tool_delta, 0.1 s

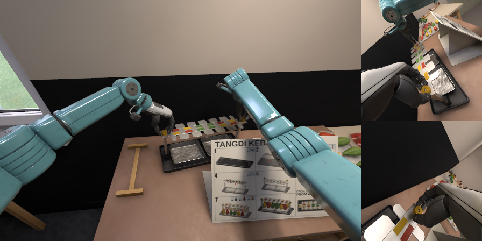R 285 384 543, 0 100 0, 91 0 40, 19, tips 15 30 124, 24 64 125, 7 63 126. L -68 383 449, 0 100 -1, -89 -1 -46, 19, tips 16 -30 124, 25 -64 125, 6 -63 125. Base. Head -6 36. Camera 563, 0 59 81, 100 0 0

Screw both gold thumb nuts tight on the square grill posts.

R498499500500500516502t500499500i500501500m500501500 L500499500500499517503t499502500i500498500m500499500 B500500500
